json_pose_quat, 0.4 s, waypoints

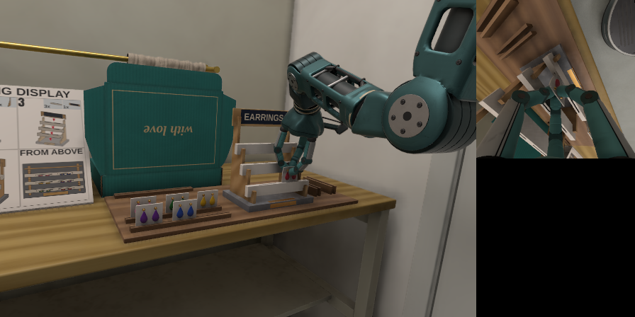R 512 -46 100, 26 2 -96, -56 82 -14, 3, tips 0 -10 152, 9 5 152, -8 4 152. Base. Camera -99 390 254, 89 -42 -19, -42 -90 6
{"arm": {"position": [0.512, -0.046, 0.100], "rotation": [0.130, -0.301, 0.944, -0.030], "gripper": 0.003, "thumb": [0.000, -0.010, 0.152], "index": [0.009, 0.005, 0.152], "middle": [-0.008, 0.004, 0.152]}, "base": [0.000, 0.000, 0.000]}

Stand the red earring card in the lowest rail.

{"arm": {"position": [0.512, -0.046, 0.098], "rotation": [0.128, -0.301, 0.945, -0.030], "gripper": 0.014, "thumb": [0.000, -0.015, 0.153], "index": [0.013, 0.008, 0.153], "middle": [-0.013, 0.007, 0.153]}}
